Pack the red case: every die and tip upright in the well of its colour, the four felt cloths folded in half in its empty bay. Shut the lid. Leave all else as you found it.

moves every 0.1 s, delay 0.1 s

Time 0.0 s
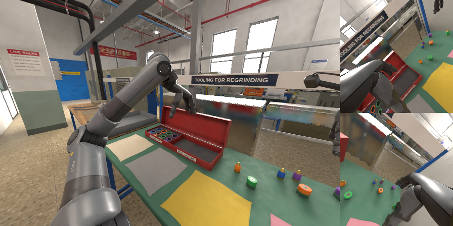C516 R609540314500600501584500555096t517487622i529606624m506607625r482607621e594524218 L514538371499600500417499445096t517513622i529394623m506393625r482393621e433551335 E556516

hold
E490507
E465524
E432548
E401570
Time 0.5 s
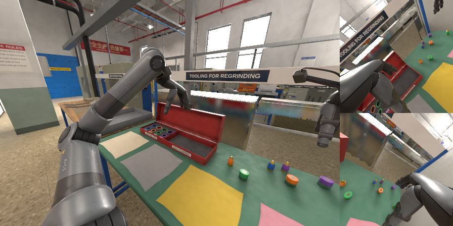C521 R599538326500600501577500564096t517487622i529606624m506607625r482607621e594522228 L497536371499600500423499436096t517513622i529394623m506393625r482393621e421549327 E550521

E382583
E380583
E397571
E430548
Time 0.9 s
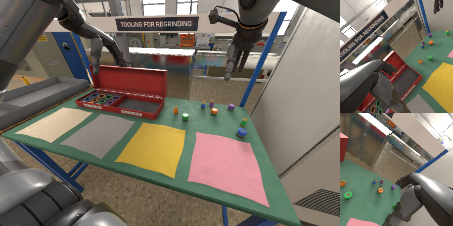C540 R541531362500600500538500592096t517487622i529606624m506607625r482607621e583515274 L430529355499600500462499407096t517513622i529394623m506393625r482393621e384542279 E522541

hold
hold
hold
hold
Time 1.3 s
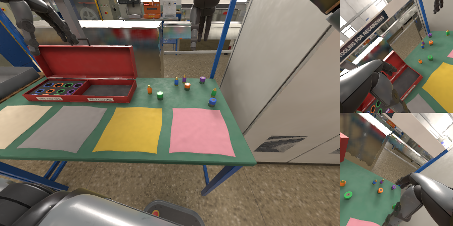C545 R524529367500600500526500597096t517487622i529606624m506607625r482607621e577513285 L415527346499600500475499403096t517513622i529394623m506393625r482393621e378540265 E514546

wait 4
Rr501487501
Rr503461495
Rr505439469
Rr504448452
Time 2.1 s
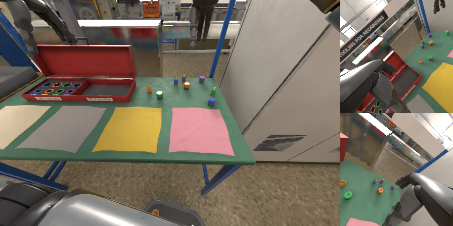C545 R524529367500600500526500597096t517487622i529606624m506607625r486566615e577513285 L415527346499600500475499403096t517513622i529394623m506393625r482393621e378540265 E514546

Rr501474453
hold
hold
R503503500500499500500t500501500i500499500m500499500r500500497
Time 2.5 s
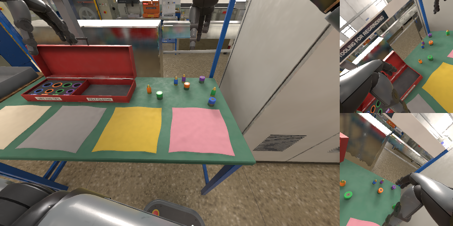C545 R524529367500600500526500597096t517487622i529606624m506607625r487540568e577513285 L415527346499600500475499403096t517513622i529394623m506393625r482393621e378540265 E514546

R508508500500498500500t500506502i499494501m500493500
R514514500500496500500t500512502i499489501m500488500
R519520500500494500500t500514502i499486501m500488500
R525526500500491500500t500511500i499488500m500488500
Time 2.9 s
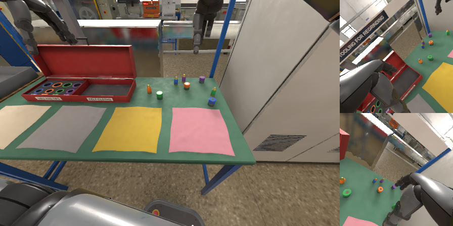C545 R529535367500600501520499598081t517498624i528595625m506596625r487540567e584517284 L415527346499600500475499403096t517513622i529394623m506393625r482393621e378540265 E514546

R529530500500490500500t500509499i499489500m500488500
R532533500500490501500t500508499i500496500m500495500
R533535500500489501500t500505500i500496500m500495500
R533536500500489500500t500504500m500498500
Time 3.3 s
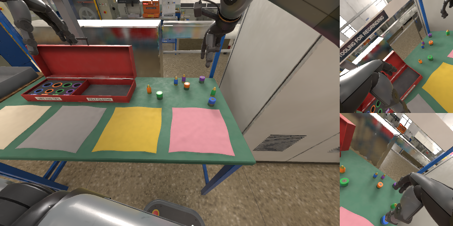C545 R542549367499600501505499600062t517508623i527586625m506587625r487540567e598526279 L415527346499600500475499403096t517513622i529394623m506393625r482393621e378540265 E514546

R532536500499489500500t500510500i500494500m500494499r500500498
R528538500499488500500t500502500i500499500m500499500r500500499
R524540500500489500500t500498500i500501500r500500501
R519542500500493500500r500500501
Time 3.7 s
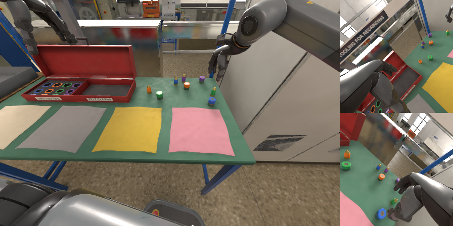C545 R554565367500600500488500599055t517512624i527583625m506584624r487540566e608536273 L415527346499600500475499403096t517513622i529394623m506393625r482393621e378540265 E514546

R513542500t500497500
R507537500
R502530499
R500521500
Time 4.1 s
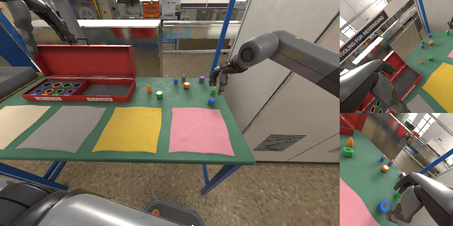C545 R558581367500600500486500599058t517510624i527584625m506584625r487540567e612543271 L415527346499600500475499403096t517513622i529394623m506393625r482393621e378540265 E514546

R500514500
R500507500
hold
hold
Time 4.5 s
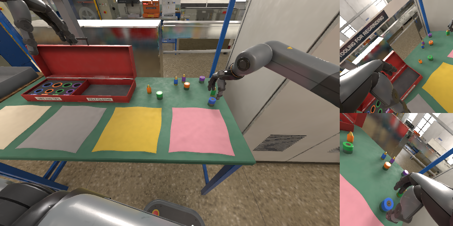C545 R558585367500600500486500599058t517509624i527584625m506584625r487540567e612545271 L415527346499600500475499403096t517513622i529394623m506393625r482393621e378540265 E514546

hold
R500503500
R500508500
R499515500
R499520500
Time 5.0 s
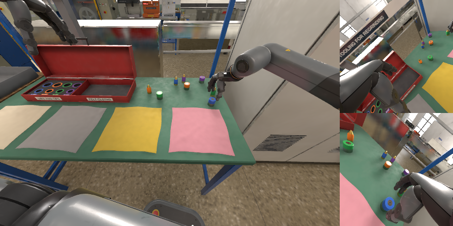C545 R558589368500600500486500599058t517509624i527584625m506584625r487540567e612546271 L415527346499600500475499403096t517513622i529394623m506393625r482393621e378540265 E514546

R500522500
R500521500
R500516501
R500511500
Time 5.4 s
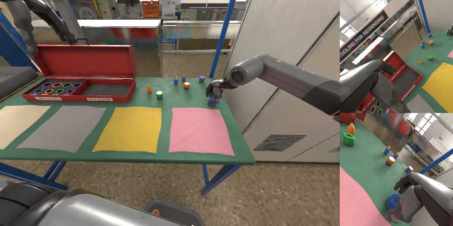C545 R558597368500600500486500599058t517509624i527584625m506584625r487540567e612549271 L415527346499600500475499403096t517513622i529394623m506393625r482393621e378540265 E514546

R500506500
hold
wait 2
Rt500506500i499495500m500494500
Rt500512500i499489500m500489500
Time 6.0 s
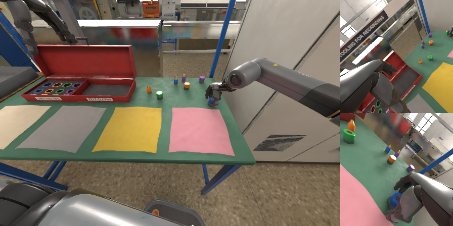C545 R558598368500600500486500599057t517510624i527583625m506583625r487540567e612550271 L415527346499600500475499403096t517513622i529394623m506393625r482393621e378540265 E514546

Rt500512500i499488500m500488500
Rt500511500i499488500m500488500
Rt500510500i499494500m500495500
Rt500501500i499494500m500495500
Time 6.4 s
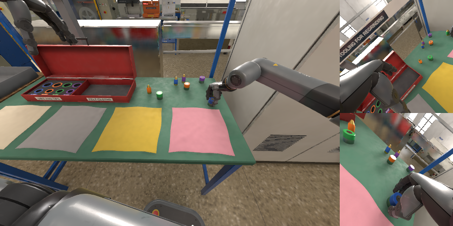C545 R558598368500600500486500599032t517522624i526570625m506570625r487540567e612550271 L415527346499600500475499403096t517513622i529394623m506393625r482393621e378540265 E514546

Rt500502499i500498499m500497499
Rt501511497i500494498m500493497r500500497
Rt502521494i499491497m500490496
Rt502523493i499490497m500490496r500500497
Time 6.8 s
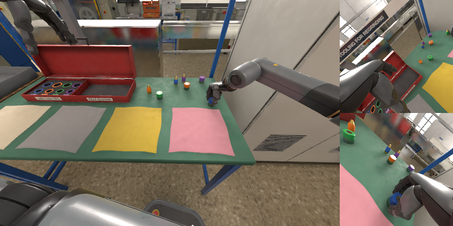C545 R558598368500600500486500599028t517523623i525567624m506569624r487540565e612550271 L415527346499600500475499403096t517513622i529394623m506393625r482393621e378540265 E514546

Rt502523493i499489497m500488496r500500497
Rt501519495i499490498m500489497r500500497
Rt501515497i499492499m500491498r500500497
Rm500491497r500500497
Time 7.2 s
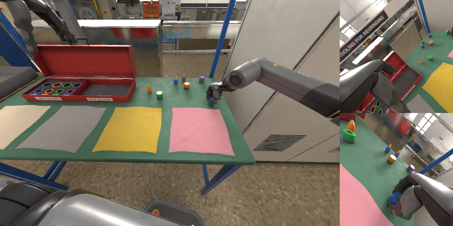C545 R558598368500600500486500599028t517524623i525567625m506569625r487540561e612550271 L415527346499600500475499403096t517513622i529394623m506393625r482393621e378540265 E514546

hold
R500497500i500493498r500501497
R500493500
R500486500t501518495
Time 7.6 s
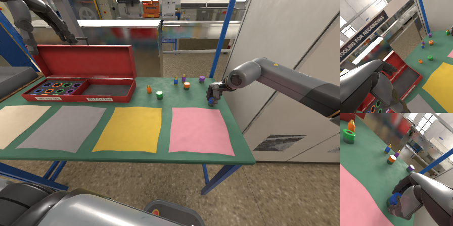C545 R558597368500600500486500599028t517523624i525567625m506568625r487541558e612549271 L415527346499600500475499403096t517513622i529394623m506393625r482393621e378540265 E514546

R499478499t501520495i499492498m500490497r500501499
R497470498t502523493i499491497m500489496
R493464495t502523493i499490497r500501499
R487462492m500488495
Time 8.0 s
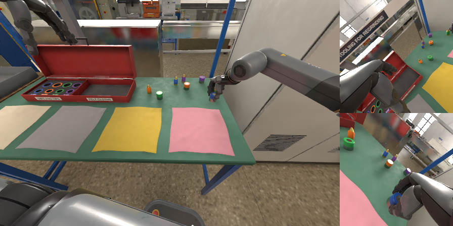C545 R556586367500600500486500599028t517524623i525567624m506569625r487542557e612545271 L415527346499600500475499403096t517513622i529394623m506393625r482393621e378540265 E514546

R480464489
R475467486
R473472484
R474477485
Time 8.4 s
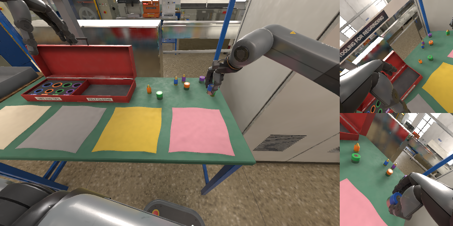C545 R546572361500600500486500599028t517524623i525567624m506569625r486542556e610539272 L415527346499600500475499403096t517513622i529394623m506393625r482393621e378540265 E514546

R478481487
R484485490
R489490493
R493494496
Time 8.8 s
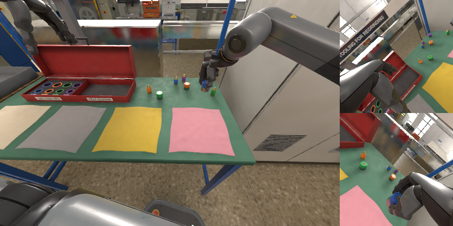C545 R539566357500600500486500599028t517524623i525567624m506569625r486542556e607535274 L415527346499600500475499403096t517513622i529394623m506393625r482393621e378540265 E514546

hold
hold
hold
B500500501
B500500506
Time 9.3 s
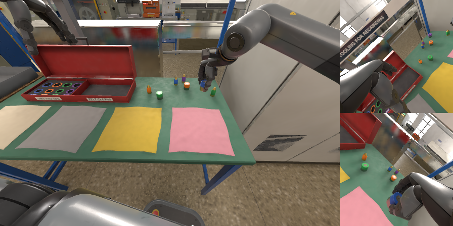C545 R538566357500600500486500599028t517524623i525567624m506569625r486542556e607535274 L415527346499600500475499403096t517513622i529394623m506393625r482393621e378540265 E514546

B500500513
B500500522
R498498500 L499500499 B500500529
B500500535
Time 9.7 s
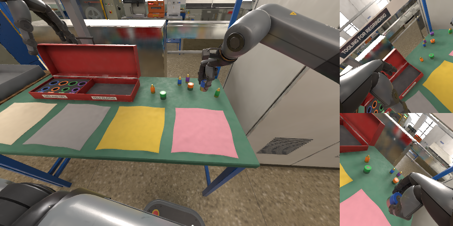C545 R538566357500600500486500599028t517524623i525567624m506569625r486542556e608535273 L415527346499600499475499403096t517513622i529394623m506393625r482393621e379540266 E514546

L499500499 B500500540
L499499499 B500500545
B500500551
R499499499 B500500557
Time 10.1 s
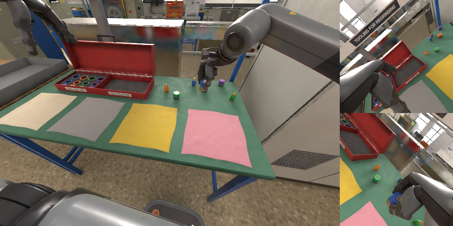C545 R538566357500600500486500599028t517524623i525567624m506569625r486542556e608535272 L414527345499600500475499403096t517513622i529394623m506393625r482393621e379540267 E514546

L499500499 B500500563
B500500567
B500500571
B500500575
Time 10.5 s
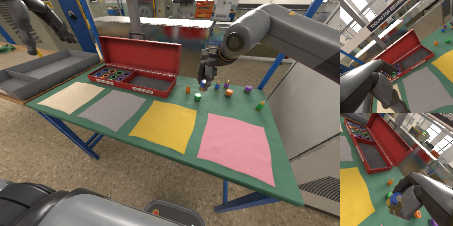C545 R538566357500600500486500599028t517524623i525567624m506569625r486542556e608535271 L414527345499600500475499403096t517513622i529394623m506393625r482393621e379540268 E514546

B500500579
R499498500 L499500499 B500500582
B500500584
B500500585
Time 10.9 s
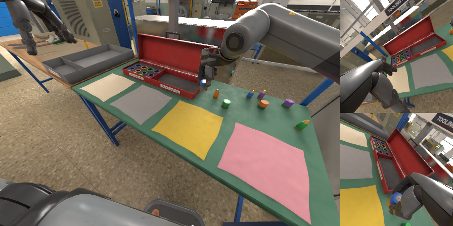C545 R538566357500600500486500599028t517524623i525567624m506569625r486542556e608535271 L414527345499600499475499403096t517513622i529394623m506393625r482393621e380540268 E514546

R500499499 B500500586
B500500587
B500500588
B500500587
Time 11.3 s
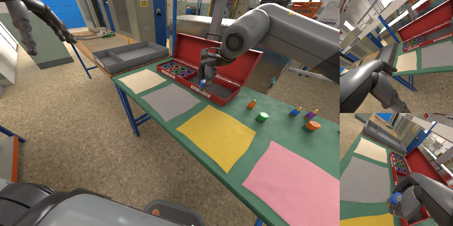C545 R538566357500600500486500599028t517524623i525567624m506569625r486542556e607535275 L414527345499600499475499403096t517513622i529394623m506393625r482393621e378540264 E514546

B500500586
B500500584
B500500582
B500500579
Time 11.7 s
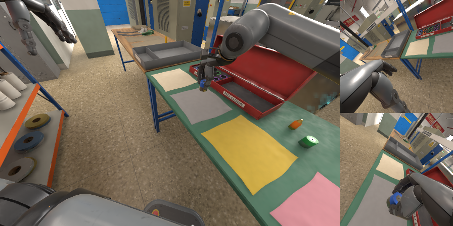C545 R538566357500600500486500599028t517524623i525567624m506569625r486542556e607535275 L414527345499600500475499403096t517513622i529394623m506393625r482393621e378540265 E514546

B500500575
B500500571
B500500567
B500500562
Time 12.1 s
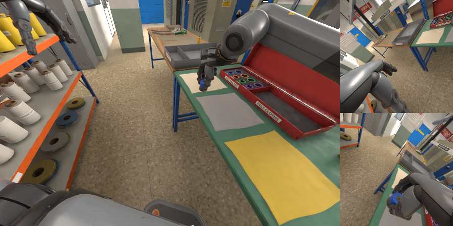C545 R538566357500600500486500599028t517524623i525567624m506569625r486542556e607535275 L414527345499600500475499403096t517513622i529394623m506393625r482393621e378540265 E514546

L501499499 B500500557
R501499499 B500500551
B500500546
B500500540
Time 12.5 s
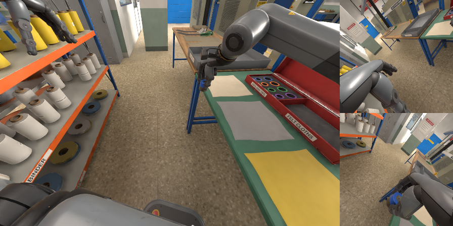C545 R538566357500600500486500599028t517524623i525567624m506569625r486542556e607535274 L414527345499600500475499403096t517513622i529394623m506393625r482393621e378540265 E514546

L501500500 B500500533
B500500526
B500500520
B500500513
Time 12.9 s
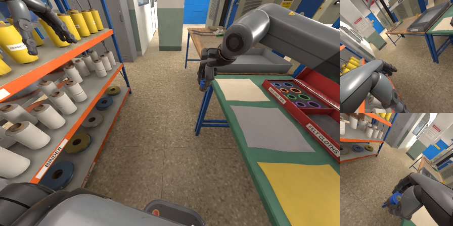C545 R538566357500600500486500599028t517524623i525567624m506569625r486542556e607535274 L414527345499600500475499403096t517513622i529394623m506393625r482393621e378540265 E514546

R502498499 L501499500 B500500507
B503500502
B512500500
B523500499
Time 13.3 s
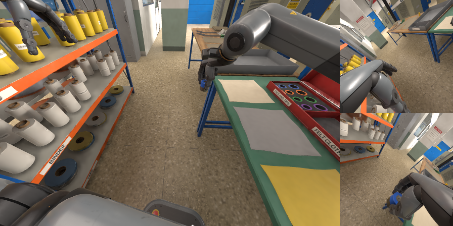C545 R538565357500600501486499599028t517524623i525567624m506569625r486542556e607535275 L415527346499600500475500403096t517513622i529394623m506393625r482393621e378540266 E514546

B534500499
L501502504 B543500499
B552500500
B558500500
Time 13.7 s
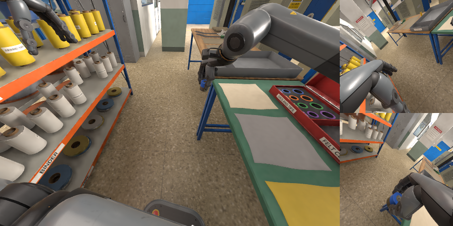C545 R538566357500600500486500599028t517524623i525567624m506569625r486542556e606535271 L415527346499600500475500403096t517513622i529394623m506393625r482393621e377540262 E514546

R500500501 B563500500
B567500500
B569500500
B568500500
